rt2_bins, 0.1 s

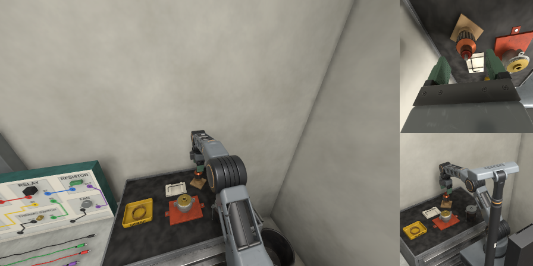R 626 -4 146, -1 1 -100, -100 0 1, 73. Base. Camera 28 143 673, 86 -23 -46, -25 -97 0

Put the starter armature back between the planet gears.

0 128 128 119 128 128 128 56 128 128 128
